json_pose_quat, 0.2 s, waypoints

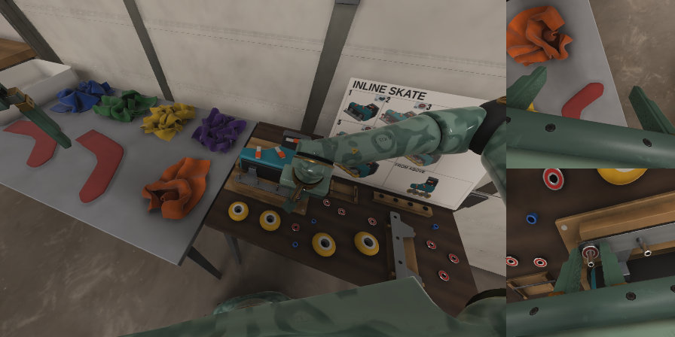R 394 -183 850, 16 -9 -98, 50 87 0, 25. L 398 320 1109, 0 0 -100, -45 89 0, 110. Base. Camera 159 -12 1316, 60 -10 -80, -16 -99 0
{"right": {"position": [0.394, -0.183, 0.850], "rotation": [0.090, 0.256, 0.962, -0.025], "gripper": 0.025}, "left": {"position": [0.398, 0.320, 1.109], "rotation": [0.001, 0.234, -0.972, 0.000], "gripper": 0.110}, "base": [0.000, 0.000, 0.000]}

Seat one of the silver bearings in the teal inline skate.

{"right": {"position": [0.393, -0.183, 0.848], "rotation": [0.089, 0.256, 0.962, -0.025], "gripper": 0.039}, "left": {"position": [0.398, 0.320, 1.108]}}
